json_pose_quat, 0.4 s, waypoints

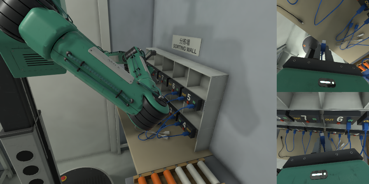R 561 -15 305, 65 12 -75, 19 -98 0, 15. L 450 92 218, 0 1 -100, 42 -91 -1, 15. Base. Camera 190 -742 605, 32 85 -42, 94 -35 1
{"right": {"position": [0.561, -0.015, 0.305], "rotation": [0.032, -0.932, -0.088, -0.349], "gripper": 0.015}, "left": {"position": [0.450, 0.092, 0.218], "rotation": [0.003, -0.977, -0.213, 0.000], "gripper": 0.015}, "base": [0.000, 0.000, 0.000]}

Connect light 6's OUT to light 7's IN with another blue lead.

{"right": {"position": [0.591, -0.031, 0.277], "rotation": [-0.010, -0.950, 0.021, -0.311], "gripper": 0.000}, "left": {"position": [0.483, 0.091, 0.223], "rotation": [0.010, -0.987, -0.109, -0.114], "gripper": 0.000}}
